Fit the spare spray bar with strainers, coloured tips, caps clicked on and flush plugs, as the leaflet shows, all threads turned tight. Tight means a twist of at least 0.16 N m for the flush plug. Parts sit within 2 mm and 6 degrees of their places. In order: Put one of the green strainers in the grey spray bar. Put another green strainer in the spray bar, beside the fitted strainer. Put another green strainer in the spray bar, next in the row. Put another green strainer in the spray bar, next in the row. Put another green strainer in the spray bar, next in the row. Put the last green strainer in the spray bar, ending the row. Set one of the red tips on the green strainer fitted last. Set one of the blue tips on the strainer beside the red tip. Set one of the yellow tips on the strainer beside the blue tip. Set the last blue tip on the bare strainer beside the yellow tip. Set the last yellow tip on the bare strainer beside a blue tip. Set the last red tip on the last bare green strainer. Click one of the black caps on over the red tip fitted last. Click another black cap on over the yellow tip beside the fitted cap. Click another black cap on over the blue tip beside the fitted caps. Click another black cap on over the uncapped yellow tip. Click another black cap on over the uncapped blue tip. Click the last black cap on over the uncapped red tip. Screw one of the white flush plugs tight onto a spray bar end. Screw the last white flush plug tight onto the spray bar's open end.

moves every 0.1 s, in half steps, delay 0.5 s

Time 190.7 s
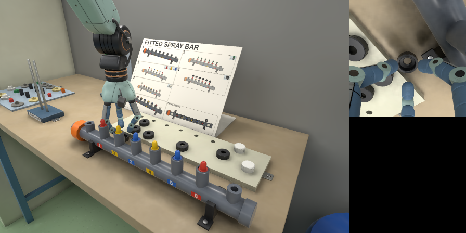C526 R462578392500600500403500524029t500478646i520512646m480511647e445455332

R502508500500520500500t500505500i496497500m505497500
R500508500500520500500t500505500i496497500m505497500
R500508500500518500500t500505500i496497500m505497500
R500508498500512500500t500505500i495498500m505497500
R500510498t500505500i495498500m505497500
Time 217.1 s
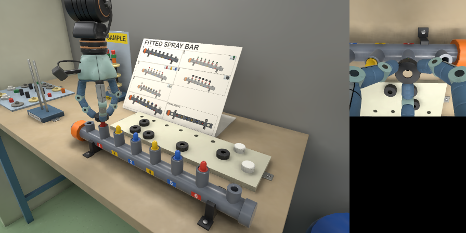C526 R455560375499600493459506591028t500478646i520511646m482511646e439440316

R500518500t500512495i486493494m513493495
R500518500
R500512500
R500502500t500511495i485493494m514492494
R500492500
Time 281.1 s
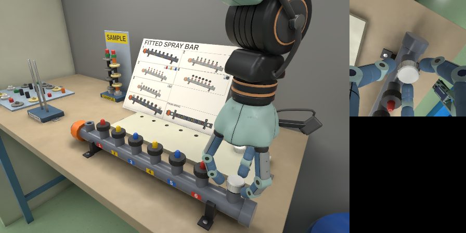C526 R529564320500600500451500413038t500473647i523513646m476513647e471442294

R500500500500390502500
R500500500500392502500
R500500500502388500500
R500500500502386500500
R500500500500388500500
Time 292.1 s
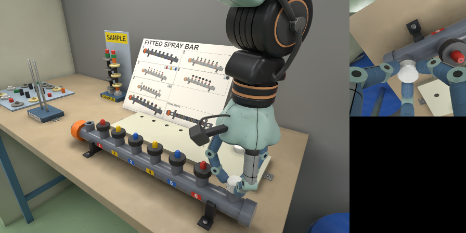C526 R529565320500600500524500597025t500480646i519510646m483509647e472442295

R500500502500612500500
R500500500500612498500
R500500500498610500500
R502500502500610500500
R502500500500612500500
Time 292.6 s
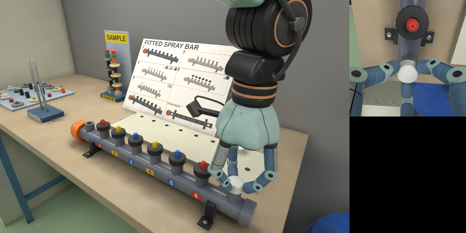C526 R529565320500600500596500528025t500480646i518510646m482509647e472442295

R500500500500610500500
R500500502498610500500
R502500500498610500500
R502500500498612498500
R500500500498612498500
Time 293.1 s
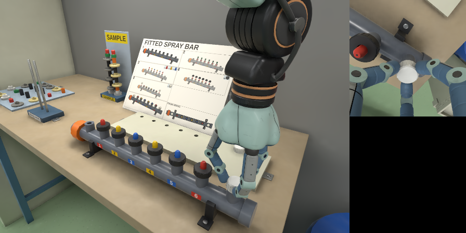C526 R529565320500600500572500431025t500480646i517510646m482509647e472442295

R500500500500612500500
R502500500500612500500
R502500500498604500500t500506498i494497498m508496497
R500500500498566498500t500502499i498499499m503499499
Rt500499500i501500500m499500500
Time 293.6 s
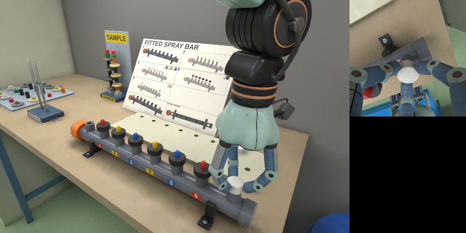C526 R529565320500600500477500403025t500480646i517511646m482509647e472442295

R500500500500504500500t500496500i503501500m497501500
Rt500495500i504503500m496502500
Rt500495500i505503500m495503499
Ri503502500m497503499
hold
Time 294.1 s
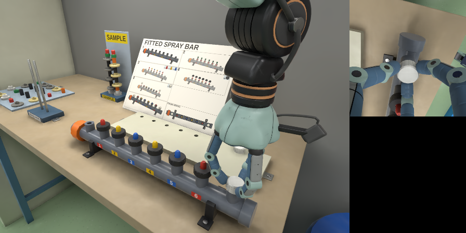C526 R529565320500600500419500441027t500479646i519511646m481510647e471442295

Rm500501500
hold
hold
R500500500500454500500
R500500500502406500500
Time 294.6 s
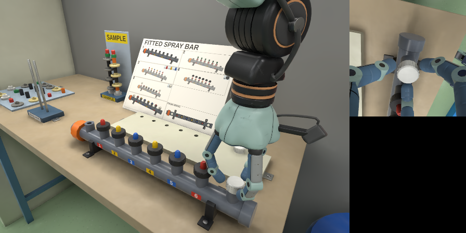C526 R529565320500600500419500442038t500473646i523514646m476513646e472442295

R500500500502390500500
R500500500500390500500
R500500500500390500500
R500500500502388502500
R500500500502388502500
R502500500500390500500
R500500500500390500500
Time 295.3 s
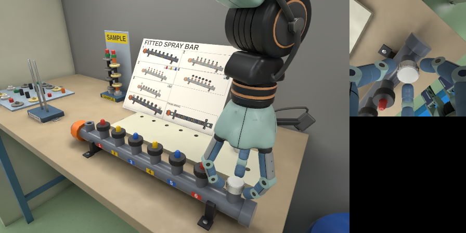C526 R529565320500600500471500404038t500473646i523514646m476514646e471442295

R500500500502390500500
R500500500502390500500
R500500500500388500500
R500500500500386500500
R500500500500388502500
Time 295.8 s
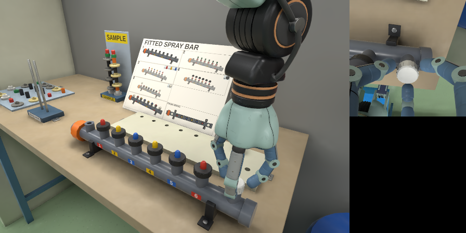C526 R529565320500600500568500427038t500473646i523514646m476514646e472442295

R500500500502388502500
R500500500502388500500
R500500500500390500500
R500500500500388500500
R500500500500388500500
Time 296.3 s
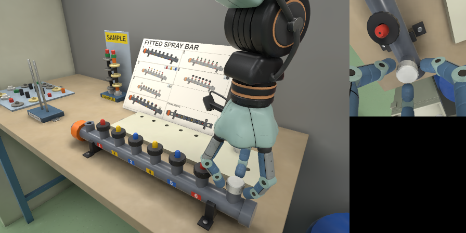C526 R529565320500600500598500522038t500473646i523514646m476514646e472442295

R500500500502388500500
R500500500502390500500
R500500500500390500500
R500500500500390500500
R500500500500388500500
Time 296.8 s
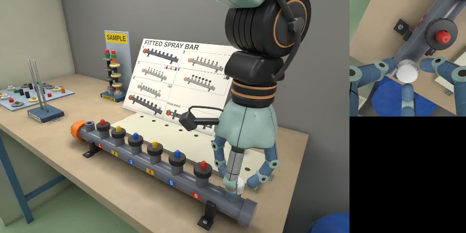C526 R529565320500600500529500596038t500473646i523514646m476514646e472442295

R500500500500390500500
R500500500500388500500t500504500i496497500m504498500
R500500500502388500500
R500500500502396500500t500504500m504498500
R500500500500436500500t500504500i496498500m504498500
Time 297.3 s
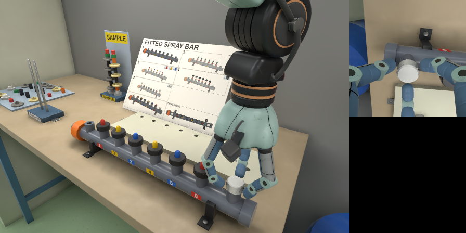C526 R529565320500600500433500574038t500473646i523514646m476514646e472442295

R500500500500476500500t500504500i496498500m504498500
R500500500500496500500t500504500i496498500m504497500
Rt500503499i495497498m505497498
R500500500500508500500t500512494i485491491m515491491
R500500500500542500500t500516492i479487487m521488487
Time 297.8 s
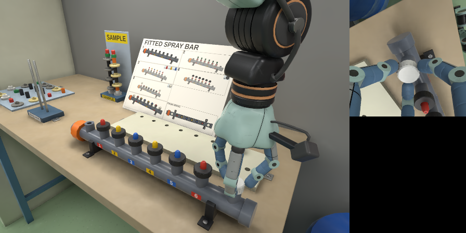C526 R529565320500600500401500485029t500478646i520511646m480512646e472442295

R500500500500580500500
R500498500498598500500i480489488
R500498500498600500500t500517491i477488486m521487487
R500500500500602500500t500520489i474486483m524486484
R500498500500602500500t500522488i472485481m526484482
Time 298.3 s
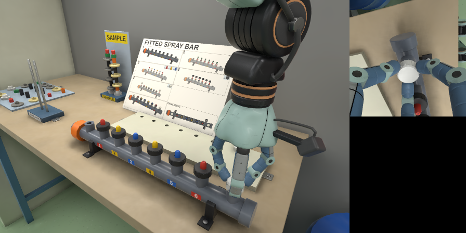C526 R529565320500600500401500487024t500481646i518510646m483510646e472442295

R500498500500600500500t500521488
R500498500498600500500
R500498500498600500500
R500498502500600500500
R500498500500600500500t500519490i474487484m523485485
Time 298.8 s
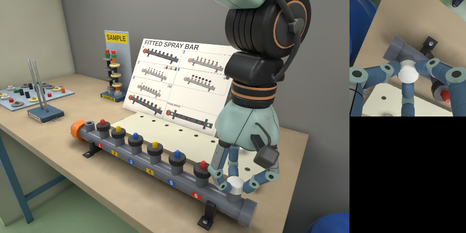C526 R529565320500600500429500571023t500481646i517510646m484510646e472442295

R498498500498598500500t500520489i471488482m522483484
R498498502498580500500t500522488i469490481m522481483
R498498502500562500500i467491481m520480483
R496498502500546500500i466494481m518478484
R498498502500534500500i466496481m517475483
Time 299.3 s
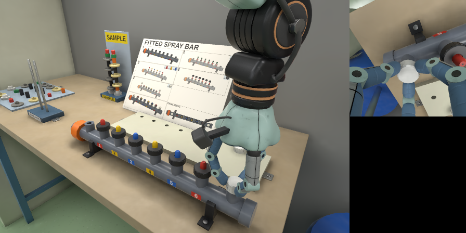C526 R529565320500600500515500599023t500481646i519507646m486511645e472443295

R500498502500524500500i466499482m516472483
R500498502500516500500
R500498502500512500500i465502482m515469483
R500498502500510500500t501521488i464503482m515468482
R500498502500508500500t501521489i464505482m514467482
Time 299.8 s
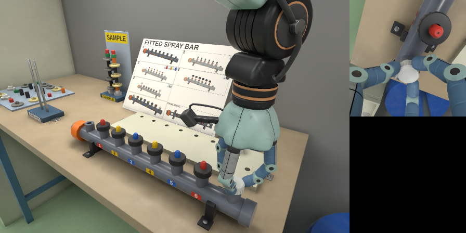C526 R529566320500600500569500572023t500481646i520502645m489516645e472443295

Rt501521489m514466482
R500498502502504500500t501521489i463506482m513465481
Rt501521489i463507482
Rt502521489
Rt502521489
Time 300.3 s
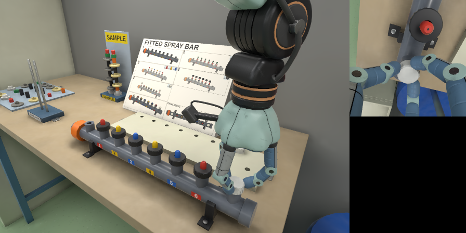C526 R529566320500600500577501564023t500481645i520501645m489516645e472443295

Rt501516492i470505487m512472486
Rt500506498i490500497m506492497
Rt500499500i501501500m499501500
Rt500497500i502502500m497501500
Rt500495500i504504500m495501500
Rt500494500i505507500m491500500
Rt500494500i502509501m491498501
R500500500t500497500i500508501m493497501
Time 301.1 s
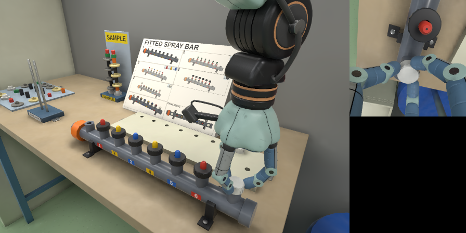C526 R529565320500600500578500563025t500480646i521501645m488517645e472442295

R500496500i498506501
R500482500
R502470504500496500500m499499500
R508470525500474500500
R519482550500448500500
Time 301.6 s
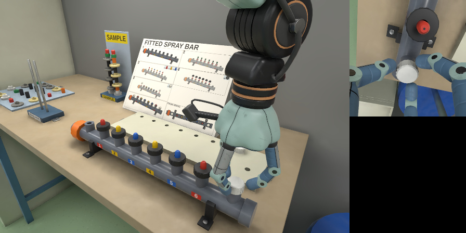C526 R529565320500600500578500562038t500472646i525509646m479516646e472442295

R526500568500432500500
R529516578500424500500
R529524578500424500500
R527526578502424500500
R527526580502420500500
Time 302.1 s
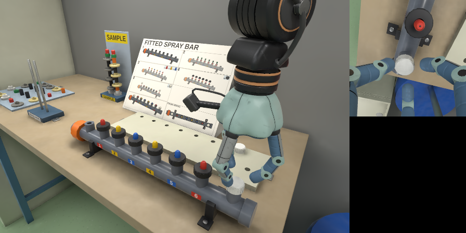C526 R530560324500600500569500572039t500472646i524514647m476514646e471442296

R529526580502422500500i501501500m499501500
R529526580502422500500
R529526580502420498500
R527522574502420498500
R524520564502420500500
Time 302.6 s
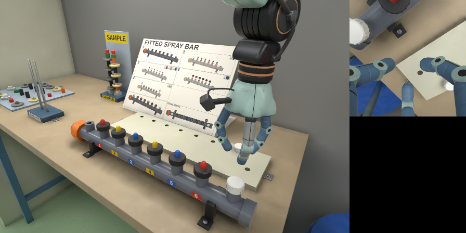C526 R538564345499600500505500600039t500472646i524514647m476514646e478455307

R519516549502422500500
R513512535502428500500
R506506518502454500500
hold
hold
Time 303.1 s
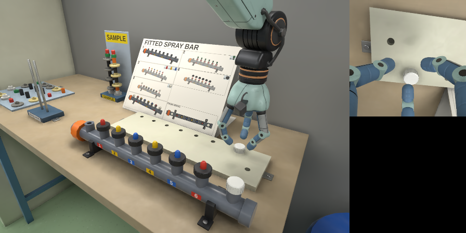C526 R545571365500600499436501577041t500472646i525514647m475514646e484472318

hold
R500518498
R500534498
R500538500
R500528500
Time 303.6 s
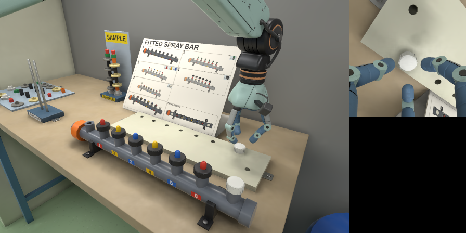C526 R547573372500600500410500543041t500472646i525514647m475515646e486478321

R500518500
hold
hold
Rt500504500i495497500m504498500
hold
